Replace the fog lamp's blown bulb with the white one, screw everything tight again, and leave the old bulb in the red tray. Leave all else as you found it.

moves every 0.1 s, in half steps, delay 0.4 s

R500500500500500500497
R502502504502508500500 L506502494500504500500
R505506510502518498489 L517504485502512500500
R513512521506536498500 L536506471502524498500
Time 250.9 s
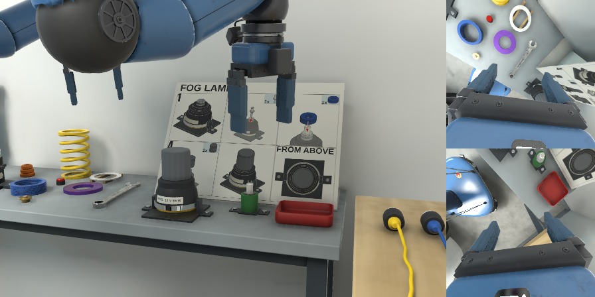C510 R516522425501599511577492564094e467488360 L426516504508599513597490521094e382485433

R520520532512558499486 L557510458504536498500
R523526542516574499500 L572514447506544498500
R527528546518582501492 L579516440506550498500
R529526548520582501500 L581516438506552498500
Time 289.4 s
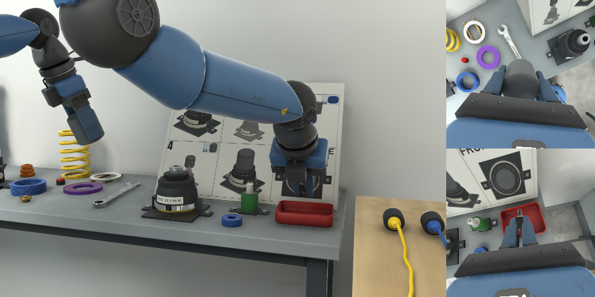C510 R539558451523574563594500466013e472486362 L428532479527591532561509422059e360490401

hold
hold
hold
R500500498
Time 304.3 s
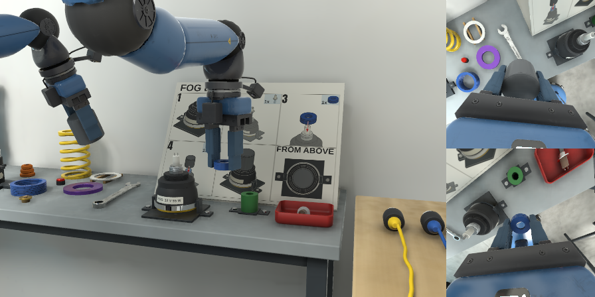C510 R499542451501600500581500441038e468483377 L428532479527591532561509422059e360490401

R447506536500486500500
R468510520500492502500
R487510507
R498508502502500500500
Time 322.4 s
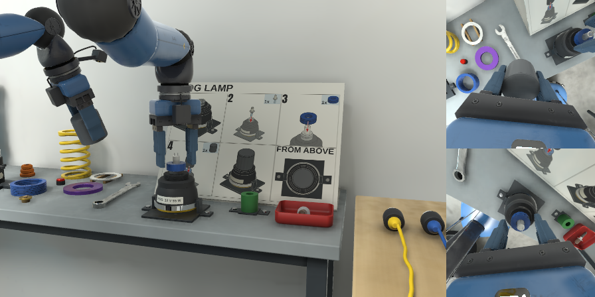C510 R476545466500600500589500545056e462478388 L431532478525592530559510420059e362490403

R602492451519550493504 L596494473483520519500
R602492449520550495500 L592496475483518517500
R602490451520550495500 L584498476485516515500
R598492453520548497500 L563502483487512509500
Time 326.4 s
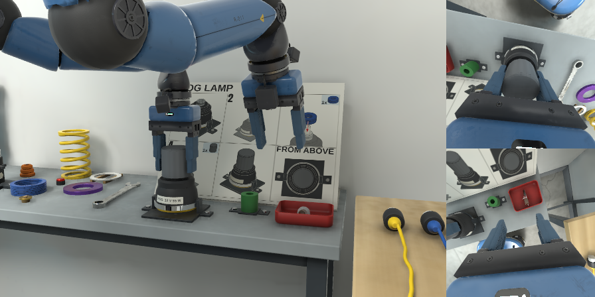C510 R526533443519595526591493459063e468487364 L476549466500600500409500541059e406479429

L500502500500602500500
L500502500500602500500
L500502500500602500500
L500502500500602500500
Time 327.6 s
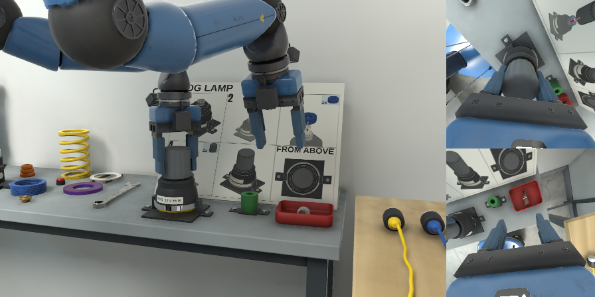C510 R526533443519595526591493459063e468487364 L476550467500600500593500537059e406478429

L500500500500596500512
L500500500500560500500
hold
L500500500500504500500
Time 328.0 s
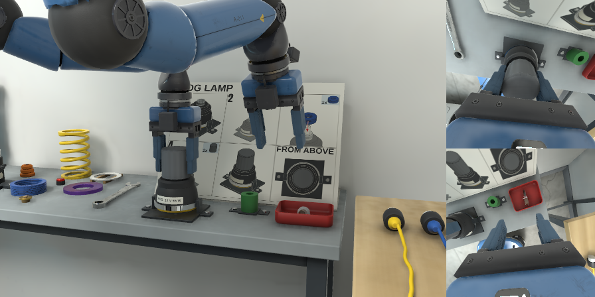C510 R526533443519595526591493459063e468487364 L476550467500600500588500453059e406478429

hold
hold
L500498500500490500500
L500498500500452500500
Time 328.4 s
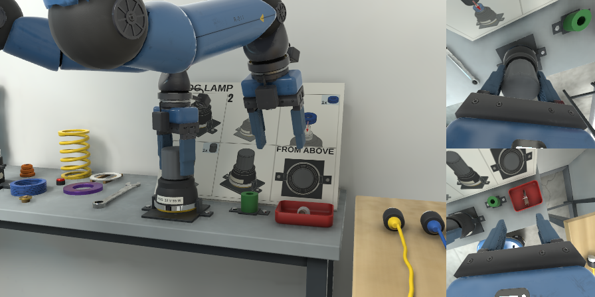C510 R526533443519595526591493459063e468487364 L476550467500600500566500425071e406478429

L500500500500412500500
L498500500500394500500
L498500498500392500500
L500500498500392500500
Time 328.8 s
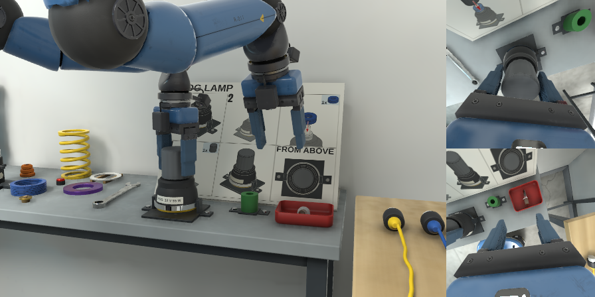C510 R526533443519595526591493459063e468487364 L476550467500600500567500426071e406478429

L500500500500390500500
L500498500500390500500
L500498500500392500500
L500500498500392500500
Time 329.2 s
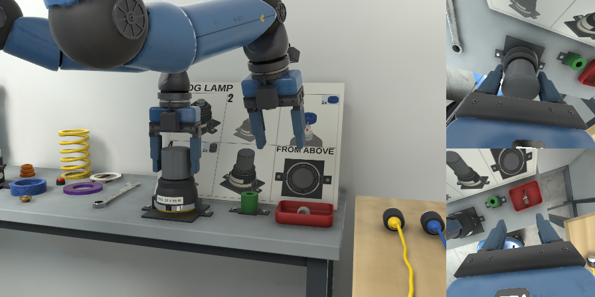C510 R526533443519595526591493459063e468487364 L476550467500600500600500490071e406478429

L498500498500390500500
L498500500500390500500
L500500500500390500500
L500500500500390500500
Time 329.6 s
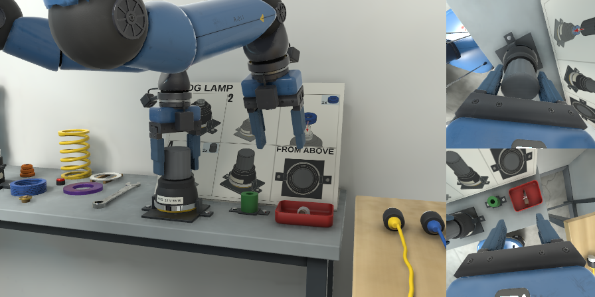C510 R526533443519595526591493459063e468487364 L476550467500600500574500567071e406478429

L500498500500392500500
L500498500500392500500
L500500500500390500500
L500500500500390500500
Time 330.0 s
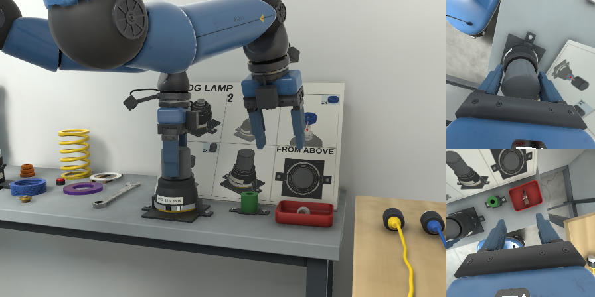C510 R526533443519595526591493459063e468487364 L476550467500600500500500600071e406479429

L500500500500390500500
L500500500500392500500
L498498500500392500500
L498498500500390498500
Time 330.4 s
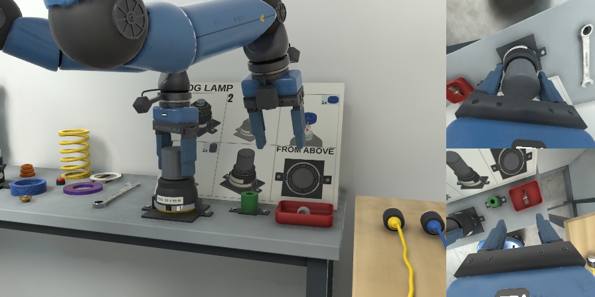C510 R526533443519595526591493459063e468487364 L476550467500600500426500567071e406479429

L500500500500398498500
L500500500500438500500
L500500500500478500500
hold
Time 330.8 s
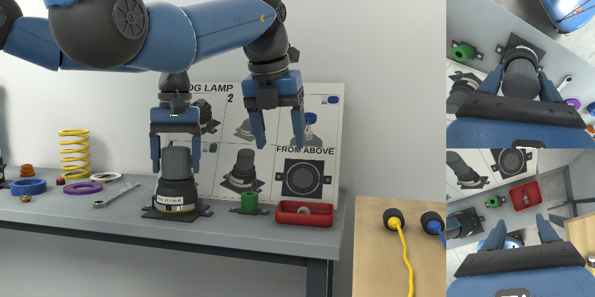C510 R526533443519595526591493459063e468487364 L476550467500600500400500491071e406478429

L500500498500500500460
L500498498500500500460
L500498500500500500460
hold
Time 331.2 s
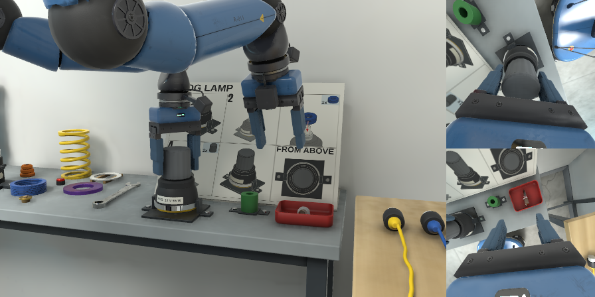C510 R526533443519595526591493459063e468487364 L476550467500600500417500444071e406479429

L500500500500502500460
L500500500500502500490
L500500500500500500490
L500496500500500500490
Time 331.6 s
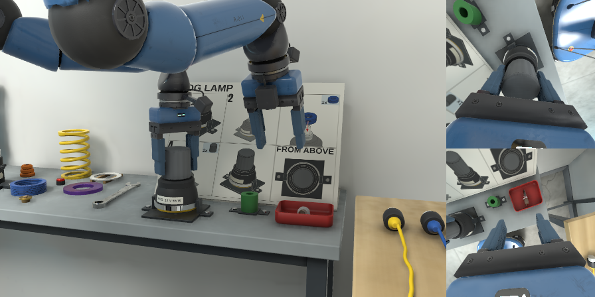C510 R526533443519595526591493459063e468487364 L476550467500600500417500444059e406479429

L500492500
hold
hold
hold
hold
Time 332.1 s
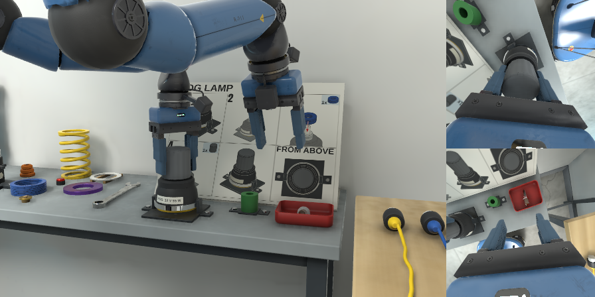C510 R526533443519595526591493459063e468487364 L476550467500600500417500445059e406479429

hold
L500494500500546500500
L500496500500592500500
L500498500500608500500
L500498500500608500500
L500500500500610500500
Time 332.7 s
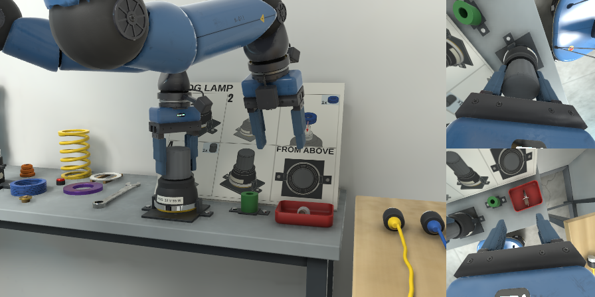C510 R526533443519595526591493459063e468487364 L476550467500600500417500445059e406479429

L500500500500610500500
L500500500500610500500
L500500500500610500500
L500500500500610500500
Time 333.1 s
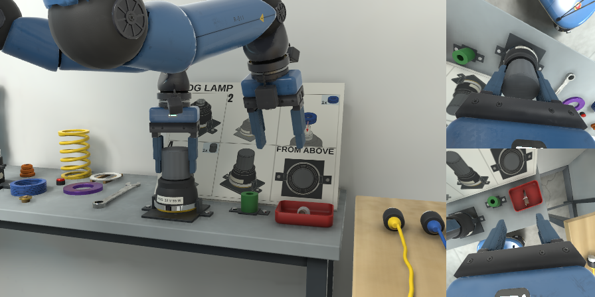C510 R526533443519595526591493459063e468487364 L476550467500600500401500517059e406479429

L500500500500610500500
L500500500500608500500
L500500500500608500500
L500500500500610500500
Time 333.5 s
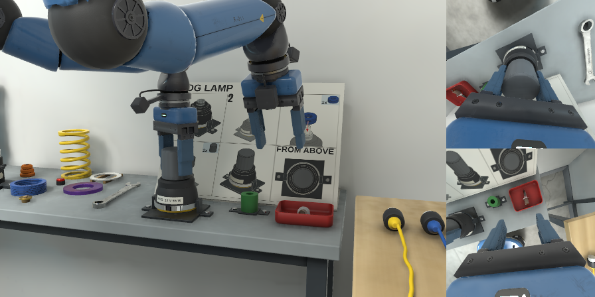C510 R526533443519595526591493459063e468487364 L476550467500600500447500585059e406479429

L500500500500610500500
L500500500500610500500
L500500500500610500500
L500500500500610500500
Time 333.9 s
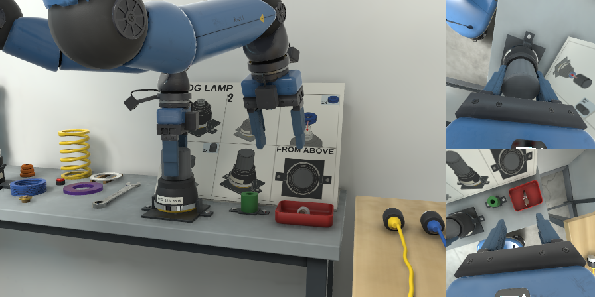C510 R526533443519595526591493459063e468487364 L476550467500600500526500597059e406478429

L500500500500610498500
L500500500500610498500
L500500500500604500500
L500500500500576500500
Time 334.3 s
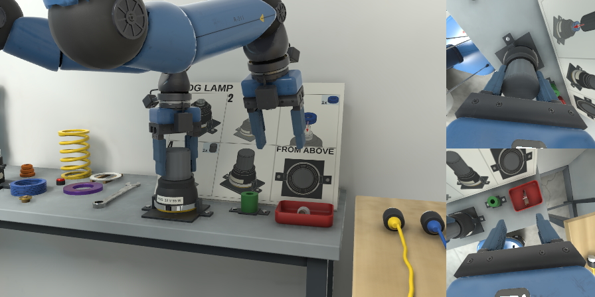C510 R526533443519595526591493459063e468487364 L476550467500600500589500545059e406478429

hold
L500500500500512500500
hold
hold
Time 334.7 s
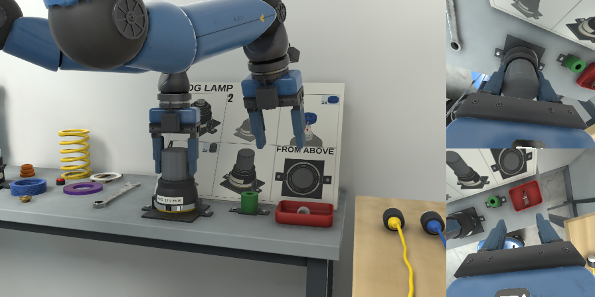C510 R526533443519595526591493459063e468487364 L476550467500600500596500473060e406478429

L500500500500508500526
hold
hold
hold
hold
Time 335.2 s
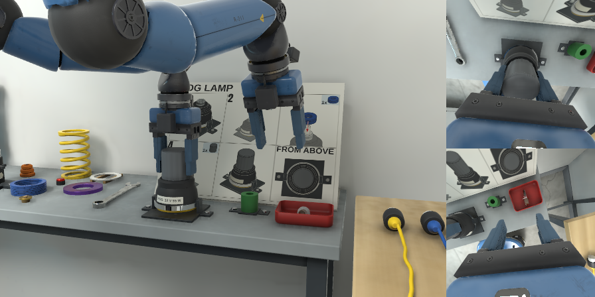C510 R526533443519595526591493459063e468487364 L476550467500600500592500461058e406478429

hold
L498496500
L498486500
L498470498
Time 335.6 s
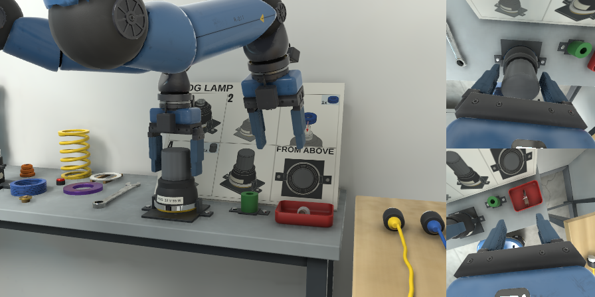C510 R526533443519595526591493459063e468487364 L476551467500600500591500458084e406478429

L496450498
L488434495502500498500
L469438488505500492500
L445452478507498486500
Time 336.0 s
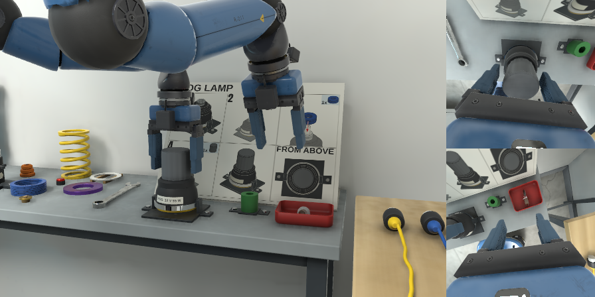C510 R526533443519595526591493459063e468487364 L475548467500600500591500458084e406479429

L422466470511496483500
L408476465511496481500
L408482463512496479500
L416484466511496481500
